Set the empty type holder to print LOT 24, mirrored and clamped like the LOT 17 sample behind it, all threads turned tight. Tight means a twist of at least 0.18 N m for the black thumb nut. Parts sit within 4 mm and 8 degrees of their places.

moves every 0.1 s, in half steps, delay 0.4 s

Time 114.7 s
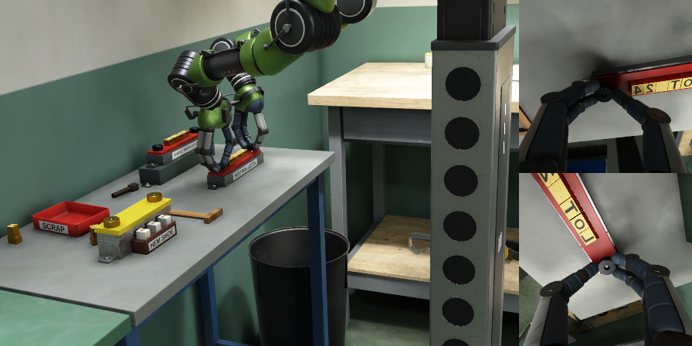C518 R488622684500600500439500580017t500483644i512517646m488516645e555536674 L470622645500600500569500572017t500517644i512484646m488483646e520538579

R498498500500638502500 L502498496498630498500m500511496
R498498500500638502500t500511496i500491497m500492497 L500498496498630500500
R500498500500636502500 L500498496498630500500
R500498500500628502500t500512495i500490496m500490496 L500498496498622500500
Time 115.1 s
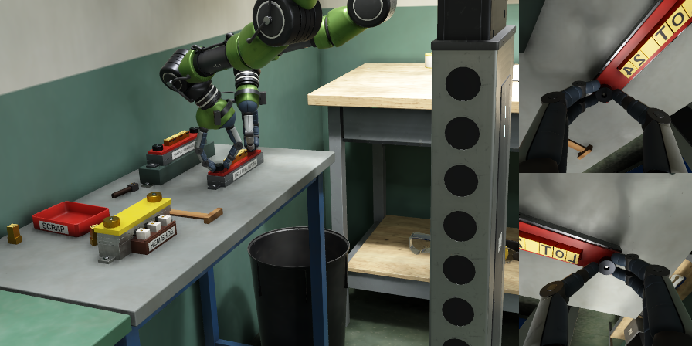C518 R488622684501600501512499599017t500483644i512516646m488516645e567539672 L470622645499600501600501508016t500517644i512484646m488483646e512535588

R500498502500618502500t500514494i500489496m500489496 L498498498498614500500
R500498500500590502500t500509497i500493498m500493498 L498498498498586500500t500491496i500506498m500507497
R500498498500524502500t500502500i500498500m500499500 L500498498498524500500t500498499i500501499m500502499
R502498498500460502500t500499500i500501500m500501500 L500498500498462500500t500501500i500499500m500499500
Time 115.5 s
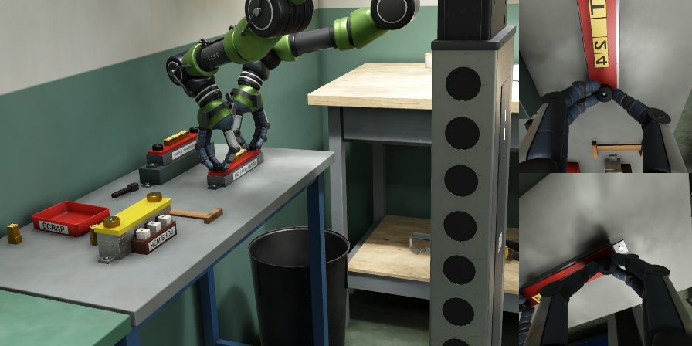C518 R488622684502600501580498560017t500483644i512516646m488516646e579540667 L470622645500600501577501437016t500517644i512484646m488483646e509532596

R502498498500410502500t500497500i500502500m500502500 L500498500500416500500t500502500i500498500m500498500
R502498498500384502500i500502500m500503500 L502498500500390500500t500502500i500497500m500498500
R500498496500370502500i500502500 L504498500500378500500i500498500
R500498496498364502500m500501500 L504498500500372500500
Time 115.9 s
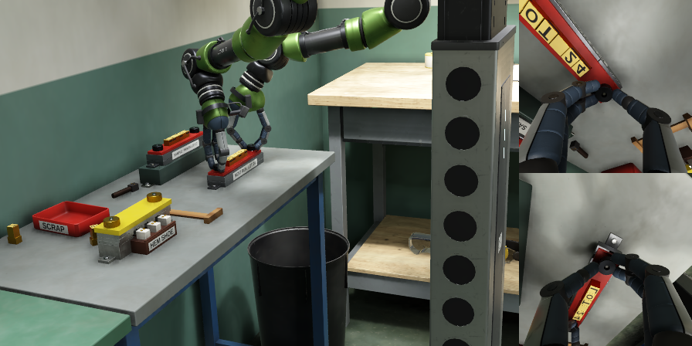C518 R487622685501600499599499512017t500482645i512517647m488517646e584540666 L470622644500600500537500407017t500518644i512484646m488483646e511532597

R500496496498362500500 L504498500500370500500
R502496496498362500500 L504498500502370500500
R504496498498364500500t500499500i500502500m500501500 L502498500502370500500i500499500
R504498498498364498500t500499501i500499500 L502498500502370498500t500501501i500499501m500499501
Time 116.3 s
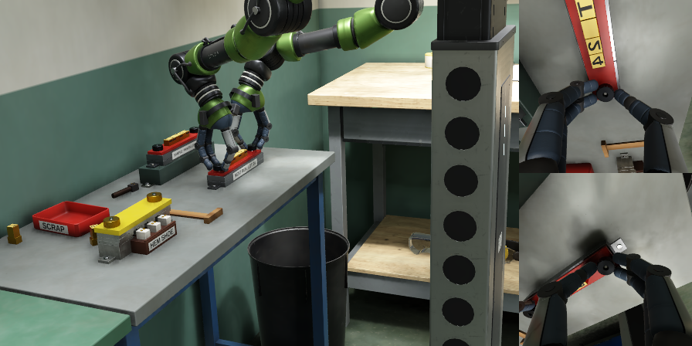C518 R488622685501600501576499565023t500479645i512519647m488519646e579540668 L470622645499600500581500441023t500521645i512481646m488481646e509532596

R504498500498364498500t500503501i500495500m500496501 L502498500502370498500t500497501i500503501m500504501
R504498500500364498500i500495500 L502498500502370498500
R504496500500390498500t500505500 L502498500502396500500t500496500i500504500m500505500
R504496498500434498500t500504499i500498499m500498499 L504498500502438500500t500496498i500502499m500504498
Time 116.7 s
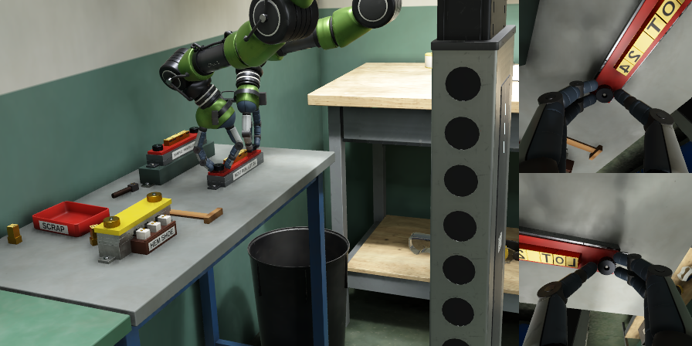C518 R488622684500600501506499600024t500479645i512520647m488520646e566539672 L470622645499600500599501513023t500521645i512481646m488480646e512535588

Rt500509496i500492497m500494497 Lt500491496i500506497m500508496
Rt500513494i500488495m500490495 Lt500487494i500510496m500512495
Rt500511495m500491496 L502498500500498500500i500511496m500513495
R502496500500500500500t500512495i500488495m500490496 Lt500488495
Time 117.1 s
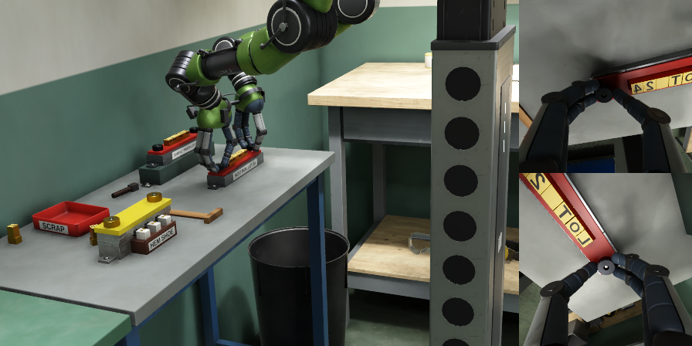C518 R488622684499600500435499576019t500481646i512517647m488517647e555536674 L469622645500600500565500576019t500519646i512483647m488481648e520538579

Rt500513494i500487495m500490496 Lt500493498i500507498m500509497
R502496500500510500500 L504496498500510500500
R500498500500548500500m500489496 L504498498500546500500t500493497
R500498498500590500500 L504498498500586502500
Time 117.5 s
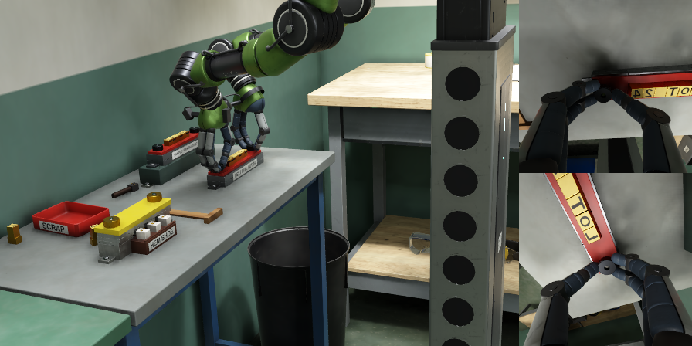C518 R488622684500600500426500567017t500483645i512517646m488516646e554535674 L469622646500600500556500583016t500516644i512484646m488482646e522539577

R500498498500620500500 L504498498500614500500
R500496498500632500500 L504498498500626500500
R500496498500636500500 L504498496498630498500
R500496498500638502500 L502498496498630498500
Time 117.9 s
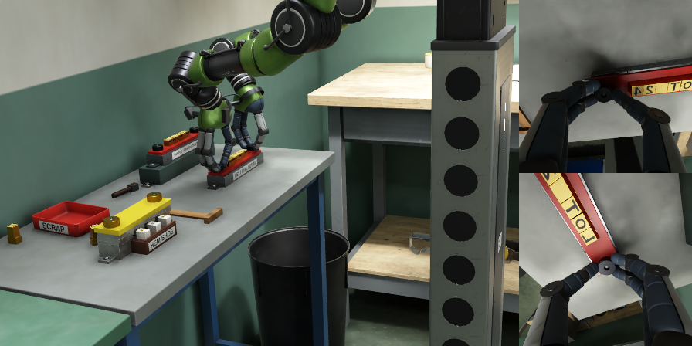C518 R488622684500600500437500578016t500483644i512516646m488516646e554536674 L469622645500600500567500574017t500517644i512484646m488482646e521538578

R500496500500638502500 L502496496498630498500
R500496500500638502500 L502496496500628498500t500490496i500506497
R500498500500638502500 L500498496500628500500t500488496i500507497m500508497
R500498500500634502500 L500498496498628500500t500490497i500506498m500507498
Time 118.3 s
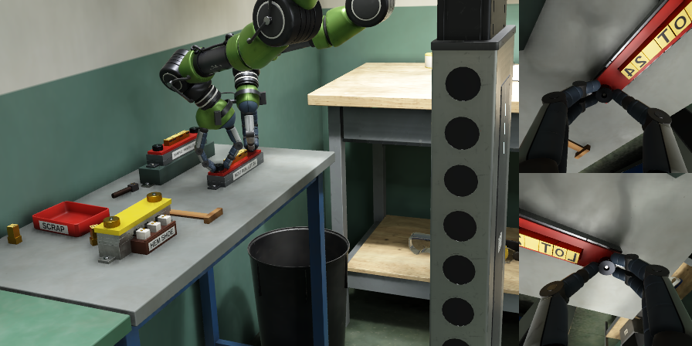C518 R488622684501600501508499600016t500483644i512516646m488516646e564538673 L470622645499600500599501511016t500518644i512485646m488483646e513535587

R500496500502624502500 L500496496498620500500t500489496i500507497m500508497
R500496500502616502500 L498496496498610500500t500487495i500509496m500510496
R500496500502572504500t500507498i500494498m500495498 Lt500494498i500505498m500505498
R500496498502504504500t500501500i500501500m500501500 L500496498500504500500t500501500i500501500m500501500
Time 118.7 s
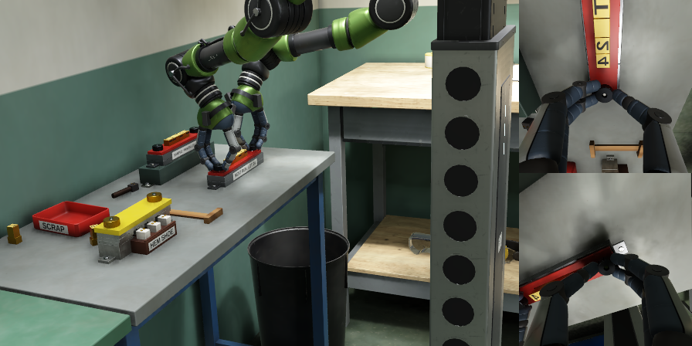C518 R488622685502600500577499563016t500483644i512515646m488516646e577540668 L470622645500600501580501440016t500517644i512485646m488483646e509532595

R500496498500442502500t500499500i500502500m500501500 L500498500500446502500t500502500i500499500m500499500
R500498496500400500500t500498500i500503500m500503500 L500498500500404502500t500503500i500498500m500498500
R500498496500378500500m500502500 L500498500500384500500i500498500
R500498496498368502500i500501500 L502498500502374500500
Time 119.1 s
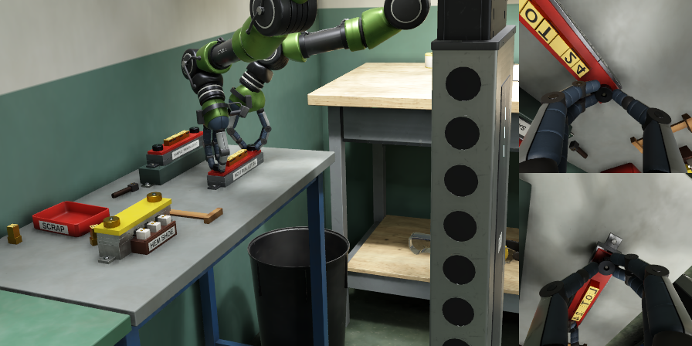C518 R488622685501600500599499511017t500482644i512516646m488516646e584540666 L470622644500600500536500407017t500517644i512484646m488483646e511532598

R502498496498364502500 L504498500502370500500
R504496496498362502500i500502500m500502500 L504498500502370500500
R504496498498362500500 L504498500502370498500
R504498500498362498500t500499500 L502498500502370498500i500498500m500499500
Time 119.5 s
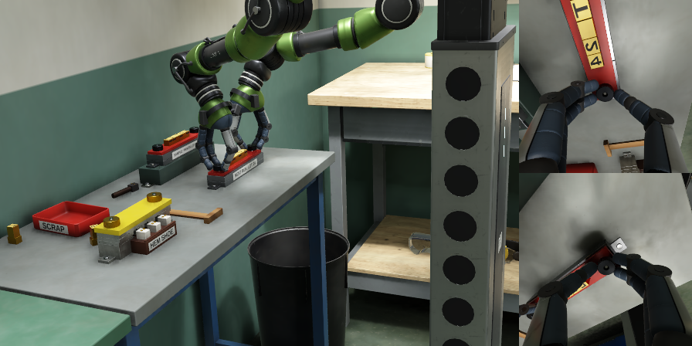C518 R488622684502600501578498562022t500480645i512519646m488519646e580540667 L470622645499600500578501438022t500521644i512482646m488481646e509531597

R504498500498364498500t500501501i500497501m500497501 L500498500502370498500t500499501i500502501m500503500
R504498500500364498500t500503501 L500498500502370498500t500498501i500503501m500505500
R504496498500368498500i500495500m500495500 L502498500502374500500t500497501
R504496498500404498500t500501499i500499499m500499499 L504498500502408500500t500499500m500499500
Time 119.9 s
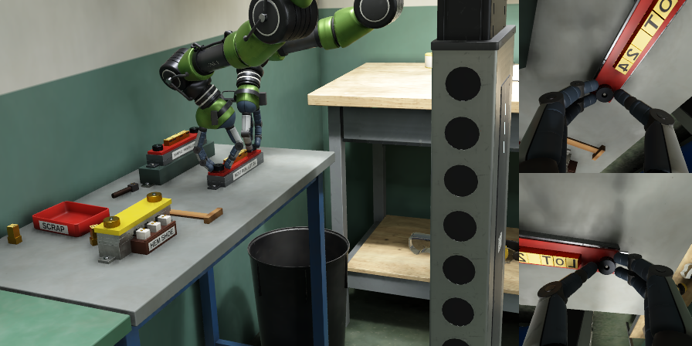C518 R488622684499600501510499600024t500480645i512520646m488520646e569539671 L470622645499600500600501509023t500521644i512482646m488480646e511534589

R502496498498446498500t500506497i500496498m500496498 L504498500502450500500t500496498i500504498m500505498
Rt500511495i500491496m500492496 Lt500490495i500509496m500510496
Rt500514494i500487495m500488495 Lt500485494i500513495m500514495
Lm500514495
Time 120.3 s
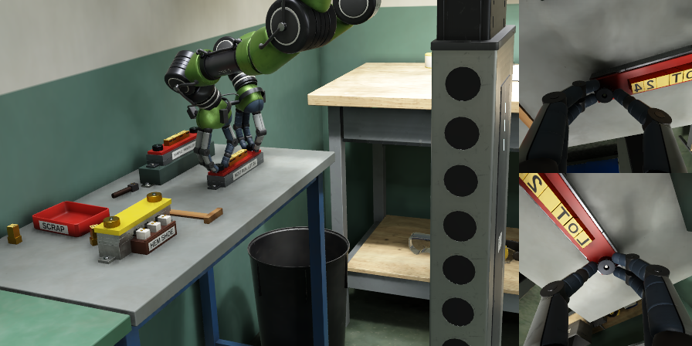C518 R488622684499600501437499578020t500481646i512517647m488517647e557536674 L469622645500600500567500574020t500519646i512484647m488482647e519538580

Rt500514495i500488496m500488496
R502498500502520500500 L504498498500520500500t500492498i500508497m500510497
R500498500502562500500 L504498498498558500500
R500498498502602500500 L504498498498596500500t500490496i500509496m500511496
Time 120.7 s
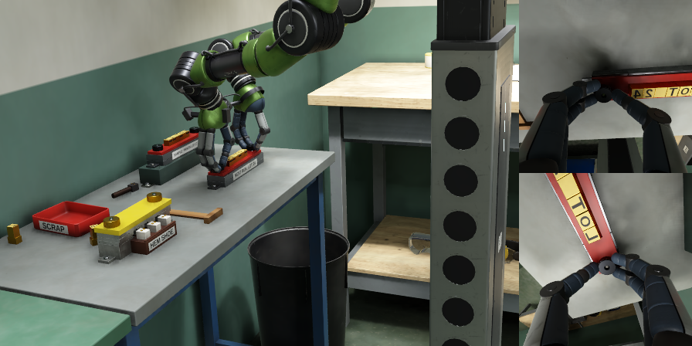C518 R488622684500600499426501567016t500483644i512516646m488516646e553535674 L469622646500600500556500583016t500517644i512485646m488482646e522539577

R500498498500626500500 L504498498498620500500t500491496i500508497m500509497
R500498500500634500500 L504498498500628500500
R500498500500636502500 L504498496500630498500t500491497
R500498500500638502500 L504498496500628498500
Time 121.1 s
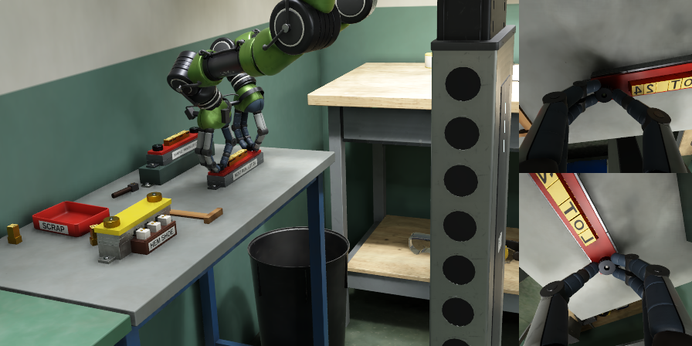C518 R488622684500600501441500580016t500483644i512516646m488516646e555536674 L469622645499600500570500571016t500517645i512485646m488483646e521538579

R500498500500638502500 L502498496498628498500
R500498500500638502500 L502498496498630500500t500490496
R500498500500636502500 L500498496498630500500
R500498500500632502500 L500498496498626500500t500488496i500509497m500510497
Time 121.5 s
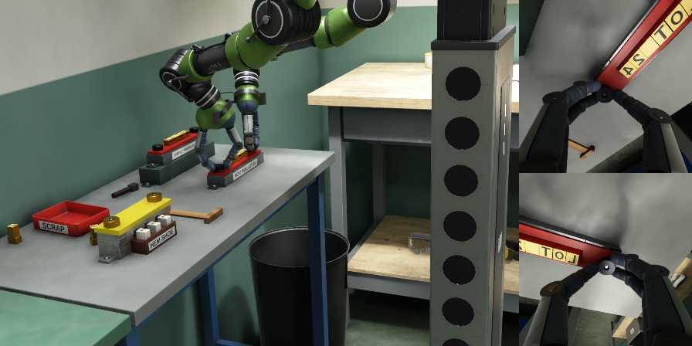C518 R488622684501600501514499599016t500483644i512516646m488516646e565538673 L470622645499600501600501505016t500518644i512485646m488483646e512535587

R500498500502622502500 L498498496498616500500t500487495i500511496m500511496
R500498500502608502500t500512496i500491497m500491497 L498498496498602500500t500488496i500510497
R500498498502552502500t500505499i500496499m500496499 L498498496500550500500t500495499i500504499m500504499
R502498498502484502500t500499500i500501500m500501500 L500498498500484500500t500501500i500499500m500499500
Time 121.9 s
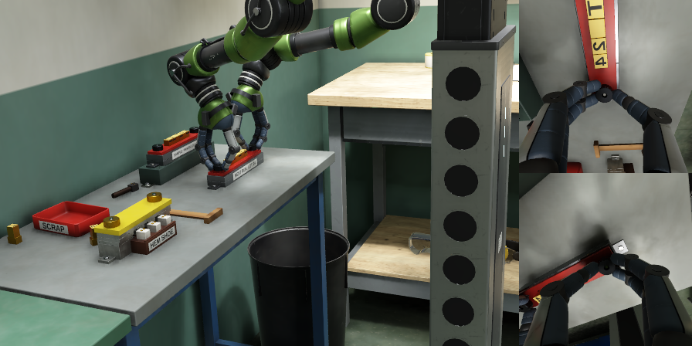C518 R488622685502600500581499559016t500483644i512516646m488516646e578540668 L470622645499600501576501435016t500518644i512485646m488483646e509532595

R502498498500426502500t500498500i500502500m500502500 L500498498500430500500t500502500i500498500m500498500
R502500496500392502500t500497500i500502500m500503500 L500498500500398502500t500503500i500498500m500498500
R500498496498374502500 L500498500500380500500
R500498496498366502500 L502498500502372500500
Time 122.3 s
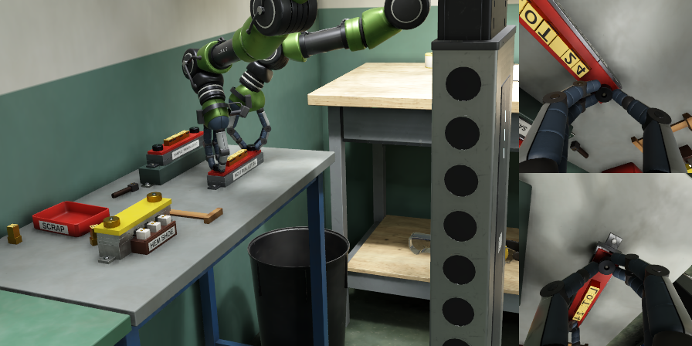C518 R488622685501600500599499512017t500482645i512516646m488517646e584540666 L470622644500600500537500407017t500518644i512484646m488483647e511532598

R500496496498364502500i500502500m500501500 L502498500502370500500
R502496496498362500500i500502500m500501500 L504498502502370500500
R504496498498362500500t500499500i500502500m500502500 L502498502502370500500
R504496500498362498500i500502500 L502498500502370498500i500497500m500499500
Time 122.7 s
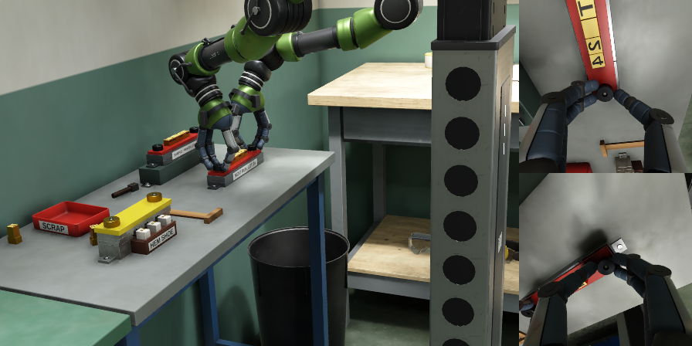C518 R488622684501600501574499567023t500479645i512518646m488519646e580540667 L470622645499600500582500443022t500521644i512482647m488480647e509531596

R504498500500364498500t500504500i500496500m500496500 L502498500502370498500t500497501i500503500m500505500
R502498500500364498500t500504500 L502498500502370498500i500503500m500505500
R504498500500376498500 L502498500502382500500t500497501
R504496498498416498500t500501500i500499500m500499500 L504498500502420500500t500498499i500502499m500504498
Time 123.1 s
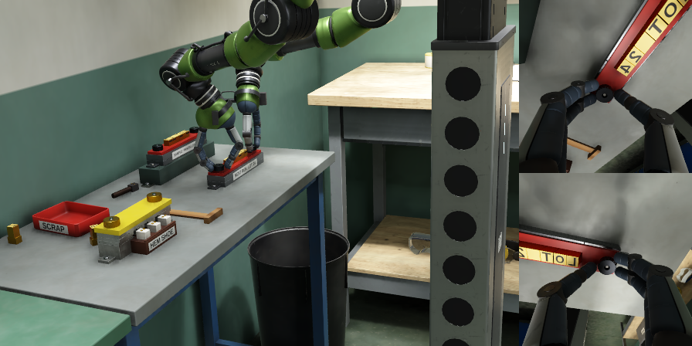C518 R488622684500600501504499600025t500478645i512520646m488521646e567539672 L470622645499600500599501515023t500521644i512482647m488480647e511534589

Rt500507497i500495498m500496498 Lt500492496i500506497m500509496
R502498500t500513495i500490496m500491497 Lt500486494i500511496m500514495
Rt500515494i500487495m500488495 Lt500486494i500512495m500514494
Rt500513495 Lm500514495
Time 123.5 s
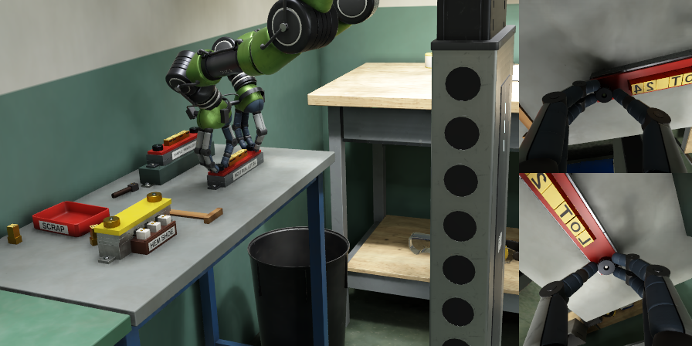C518 R488622684500600500434500575020t500481645i512518647m488517646e556536674 L469622645500600500564500577019t500519646i512484647m488481647e520538579

Rm500489496 Lt500488495i500511496m500515495
R502498500502532500500t500509497i500492498m500492498 L504498498498532500500
R500498498502576500500 L504498498498574500500
R500498498502612500500 L504498498498608500500
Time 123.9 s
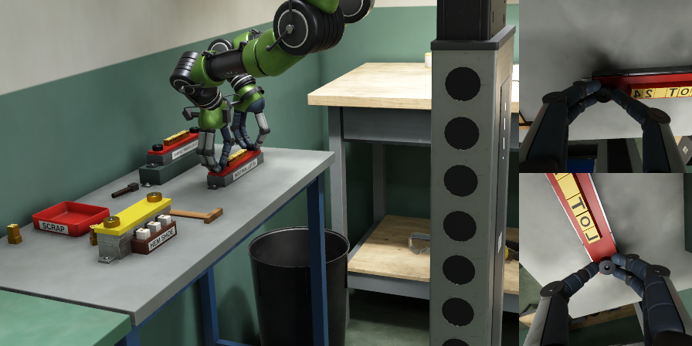C518 R488622684500600499426501567016t500483644i512516646m488517646e553535674 L469622646500600501555500583015t500516644i512485646m488482646e522539577

R500498498500628500500i500492497 L504498498500624500500t500492497i500506498m500509497
R500498500500634502500t500510496 L504498496500630500500
R500498500500636502500t500512495i500491496m500490496 L504498496500630498500
R500498500500638502500t500514495i500490496m500489496 L502498496498630498500
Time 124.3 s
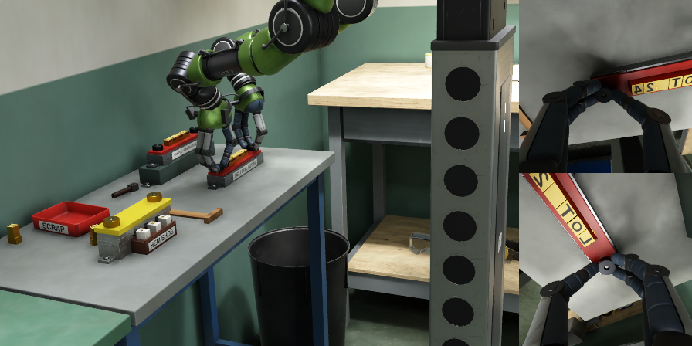C518 R488622684500600501445500583017t500483644i512516646m488517646e555536674 L469622645499600500574501568015t500517644i512486646m488483646e520538579

R500498500500638502500t500515494i500489496 L502498496498630498500
R500498500500638502500m500489496 L501498494498630500500t500490496i500507497m500510496
R500498500500638502500 L499498494498628500500t500488496i500508497m500511496
R500498500500630502500 L500498496498622500500t500486494i500510496m500512495
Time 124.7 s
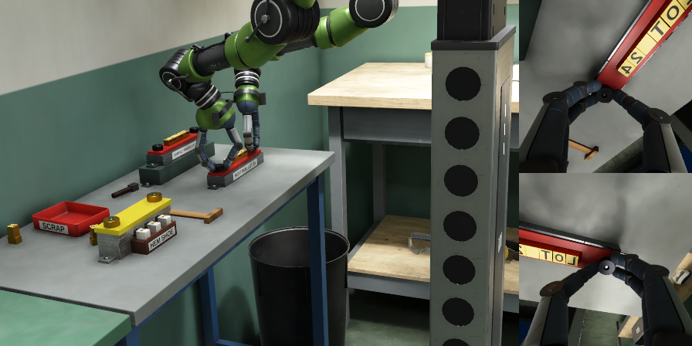C518 R488622684501600501519499598016t500483644i512516646m488516646e566539672 L470622645499600501600501499016t500518644i512486646m488483646e512535588

R502498500502620502500 L498498496498612500500
R500498500502594504500t500510496i500493497m500492497 L498496496498592500500t500490497i500507498m500509497
R500498498502530504500t500503499i500498499m500498499 L498496496500530500500t500497499i500502499m500503499
R500498498502466502500t500499500i500501500m500501500 L500498498500468502500t500501500i500499500m500499500
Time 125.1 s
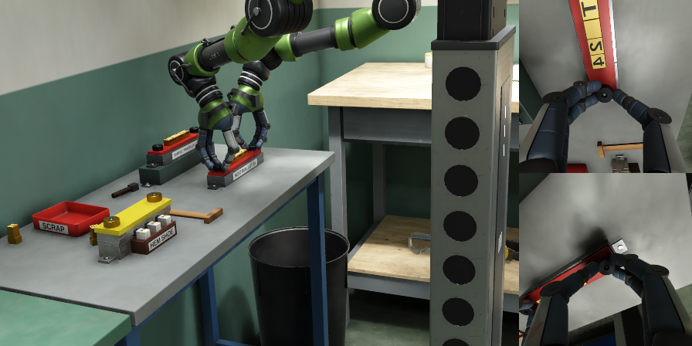C518 R488622685502600500584498554016t500483644i512515646m488516646e578540668 L470622645500600501572501431016t500517644i512486646m488483646e509532596

R502498496500414502500t500498500i500502500m500502500 L500498500500418502500t500503500i500498500m500498500
R502498496500386500500t500498500i500502500m500503500 L500498500500390502500t500503500i500498500m500498500
R500498496498372502500t500499500m500502500 L500498500500376500500
R500496496498364502500 L502498500502370500500t500501500
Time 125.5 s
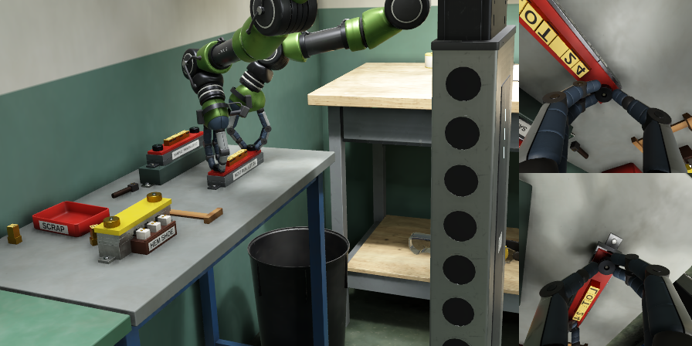C518 R488622685501600500599499514018t500482644i512516646m488517646e584540666 L470622644500600500539500408017t500518644i512484646m488482647e511532598

R500496498498362502500 L502498500502370500500
R502496498498362500500 L504498500502370498500
R504498498498364500500t500499500i500502500m500502500 L502498502502370498500
R504498498498364498500i500503500 L502498502502370498500i500498500m500499500
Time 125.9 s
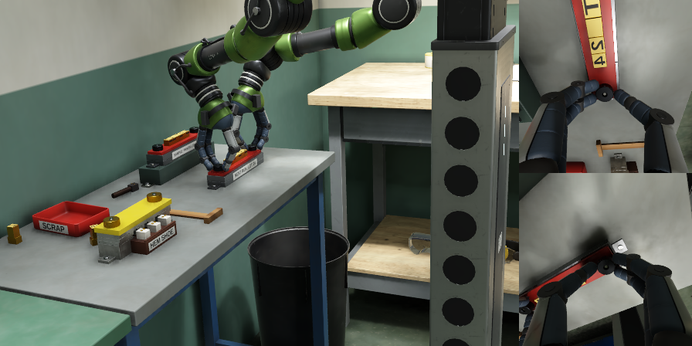C518 R488622684501600501571499571023t500479645i512518646m488519646e579540668 L470622645499600500585501447022t500521644i512482646m488480647e509532596

R504498498498364498500t500503501i500496500m500496500 L502498500502370500500t500498501i500502500m500505500
R504496500500362498500t500503501i500496500 L502498500502370500500
R504496500500386498500t500503500 L502498498502392500500t500497501
R504496498500430498500i500499500m500499500 L502498500502434500500t500501500i500499500m500502499
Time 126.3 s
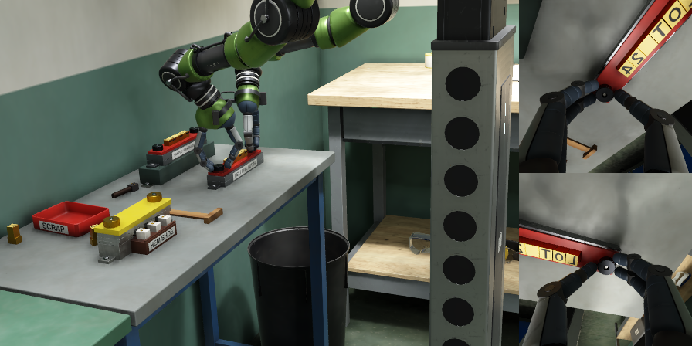C518 R488622684500600501498499600024t500479645i512519646m488520646e566539672 L470622645499600500598501520023t500521644i512482646m488480647e512535588

Rt500509497i500494498m500495498 L504498500502470500500t500495498i500504499m500507498
Rt500514494i500488496m500490496 Lt500488495i500509497m500512496
Rt500514494i500487495m500488495 Lt500484493i500512495m500515494
Rt500515494i500486495m500487495 Lt500487494
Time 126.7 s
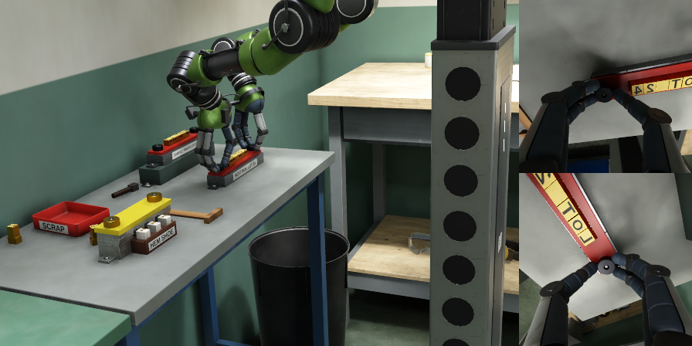C518 R488622684500600500432500573020t500481646i512518647m488517647e555536674 L469622645500600500562500578020t500519645i512484646m488481648e520538579

R500498500500508500500i500486495 L502498500500508500500t500487495i500512496m500515494
R500498500500544500500 L504498498500544500500
R500498500500586500500 L504498498498584500500
R500498498500618502500 L504498498498614500500t500492497i500507497m500511496
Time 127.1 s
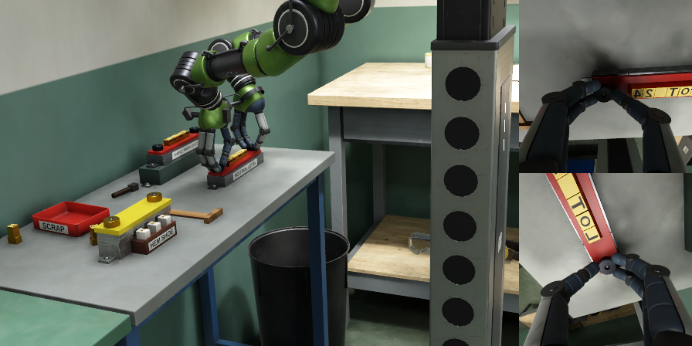C518 R488622684500600500426500567016t500483644i512517646m488517646e553535674 L469622645500600500556500583016t500516644i512485646m488483647e522539577

R498498498500632500500t500513495i500488496m500489496 L504498498500626500500t500491497i500507498
R500498500500636500500t500515494i500487495m500488496 L504498496500628498500m500510497
R500498500500638500500 L504498496500628498500
R500498500500638502500t500513495i500489496m500489496 L502498496498628498500
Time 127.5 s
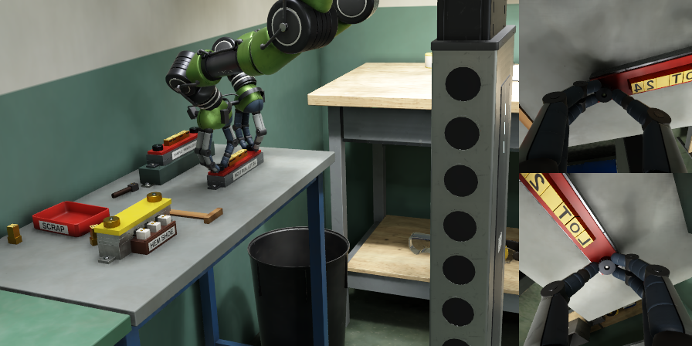C518 R488622684500600500449500586016t500483644i512516646m488516646e555536674 L470622645499600500577501563015t500517644i512485646m488483646e519538580

R500498500500638502500t500515494i500488495m500488496 L502498496498630500500
R500498500500638502500 L500498496498630500500t500489496i500508497m500510496
R500498500500634502500 L500498496498628500500t500488496i500509497m500512496
R500498500502626502500 L500498496498620500500t500486495i500510496m500513495
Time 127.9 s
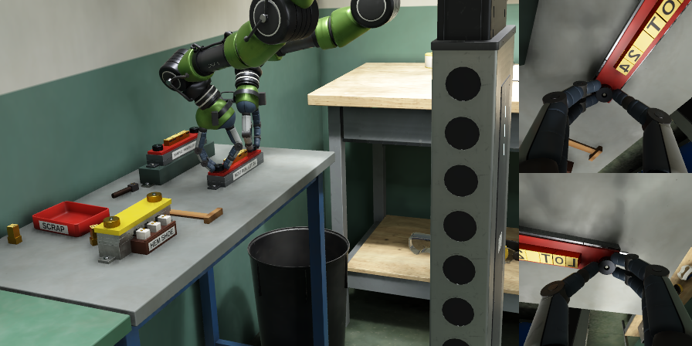C518 R488622684501600501526499597016t500483645i512516646m488516646e567539672 L470622645499600501600501494016t500518644i512485646m488483647e511534589

R500498500502616502500 L498498496498610500500t500485494i500511496
R500498500502578504500t500508497i500493498m500493498 L498498496498574500500t500492497i500506498m500508498
R500498498502510504500t500501500i500499500m500499500 L500498498500510500500t500499500i500501500m500501500
R502498498502448502500t500499500i500501500m500501500 L500498498500452500500t500502500i500499500m500499500
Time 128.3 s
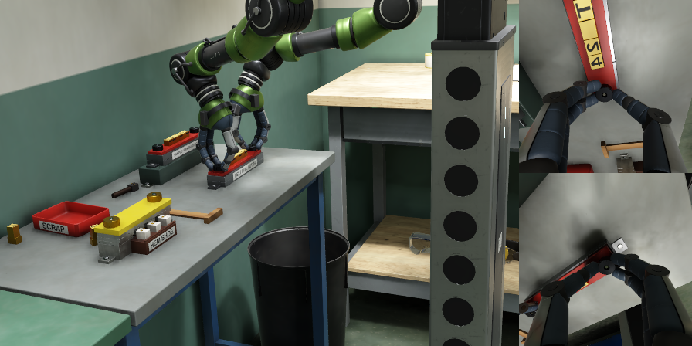C518 R488622685502600499587499549016t500483645i512516646m488516646e579540667 L470622645499600501568501427016t500518644i512485646m488484647e509532596

R502498498502404502500t500498500i500502500m500503500 L500498500502408500500t500503500i500498500m500498499
R500500496500380500500t500498500i500503500m500503500 L500498500500386500500t500503500i500497500m500498499
R500498496498368502500 L500498500500374500500
R500496496498364502500 L502498500500370500500
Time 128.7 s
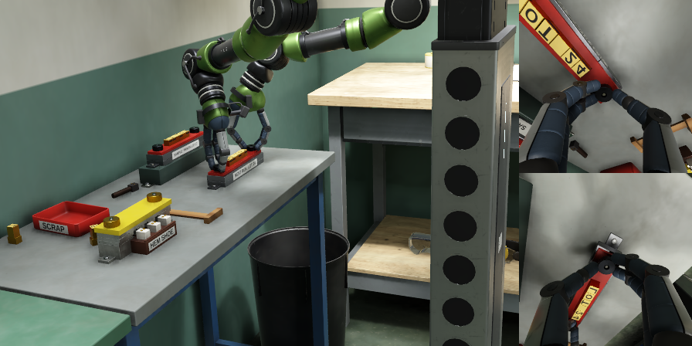C518 R488622685501600500599499517018t500482645i512517646m488517647e584540666 L470622644500600500541500409018t500518645i512485646m488482647e511532598

R502496498498364502500m500502500 L504498500502368500500
R504496498498364500500t500499500i500501500 L504498500502370500500
R504498498498362498500t500498500i500501500 L502498502502370498500i500498500m500498500
R504498498498362498500t500502500i500498500m500497500 L502498502502370498500t500500501i500502500m500502500
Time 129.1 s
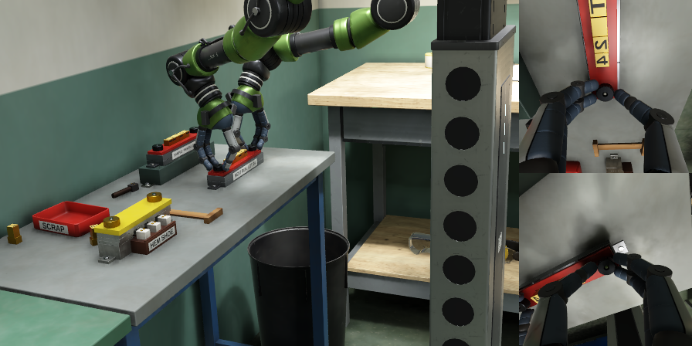C518 R488622684501600501566499575023t500479645i512520646m488519647e578540668 L469622645499600500588501452023t500521645i512482646m488480646e509532596

R502498498498362498500t500504500i500495500m500495500 L502498500502370498500t500497501i500504500m500505500
R504498500500366498500m500495500 L502498500502372500500m500505500
R504496500500400498500t500501500i500499500m500499500 L502498500502404500500t500495500m500499500
R504496498500444498500t500507497i500496498m500495498 L504498500502446500500t500497499i500502499m500502499
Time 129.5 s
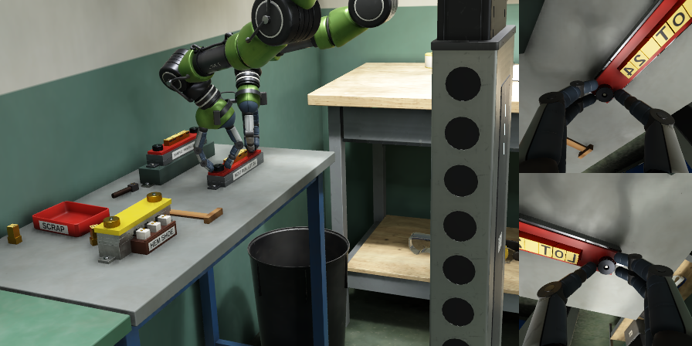C518 R488622684499600501492499600026t500478645i512520647m488521647e566538672 L470622645499600500597501526024t500521645i512481646m488479646e512535587

Rt500513495i500490496m500491496 Lt500492496i500506497m500509497
Rt500515494i500487495m500488495 Lt500487494i500511496m500515495
Lt500486494i500512496m500515495
Li500513496m500516495
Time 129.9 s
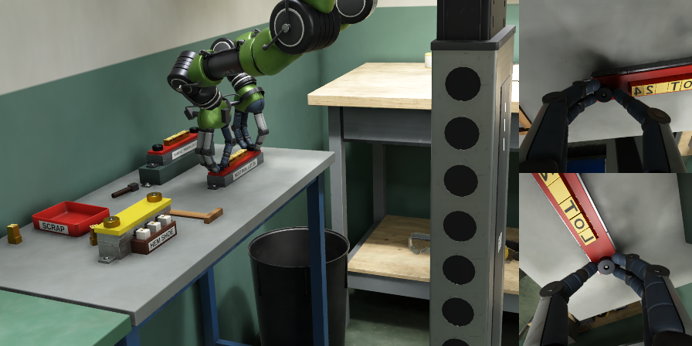C518 R488622684500600500430500571020t500481645i512518647m488517647e555536674 L469622646500600500560500580019t500518646i512484647m488480647e521538579

R502496500500516500500t500509497i500491497m500492497 L504498498500516500500i500512496
R500498500500556500500 L504498498500556500500
R500498498500598500500m500491497 L504498498498594500500
R500498498500624500500 L504498496498620500500t500488495i500510496m500514495
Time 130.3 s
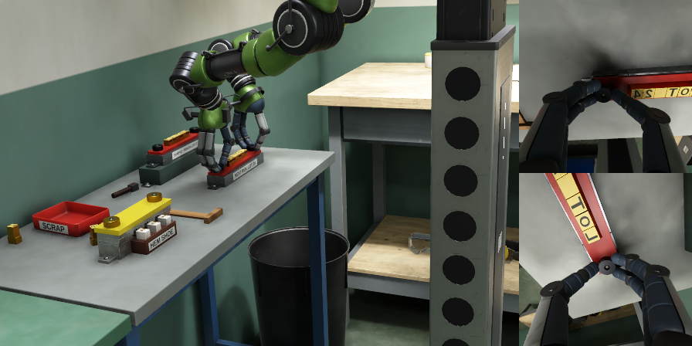C518 R488622684500600500426500568016t500483644i512516646m488516646e553535674 L469622646500600500556500583016t500516644i512485646m488481647e522539577

R500498498500634500500 L506498495500628500500t500491497i500506497m500510496
R500498498500636500500t500511496 L504498496500630498500t500490496i500507497
R500498498500636500500 L503498494500630498500t500490497i500506498
R500498500500636502500t500513495i500490496m500490496 L501498494498630498500
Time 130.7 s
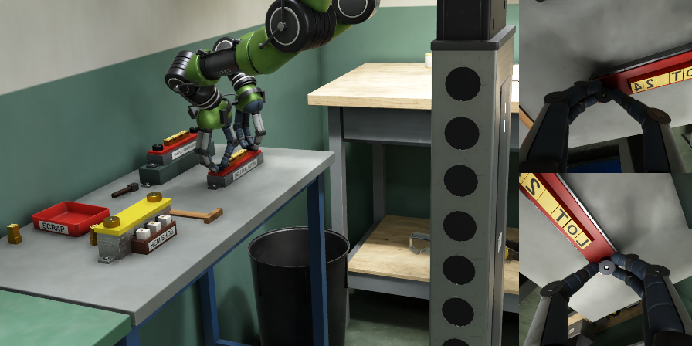C518 R488622684500600500454500589017t500483645i512516646m488516646e556536674 L469622645499600500580501560015t500517644i512486646m488482647e519538580

R500498500500638502500t500512496i500490497m500490497 L501498494498630500500i500507497
R500498500500638502500t500512495 L500498496498630500500t500487495i500509496m500511496
R500498500502634502500t500514494i500489496m500489496 L500498496498626500500t500486495i500511496m500512496
R500498500502622502500t500515494m500488496 L498498496498616500500t500485494m500513495
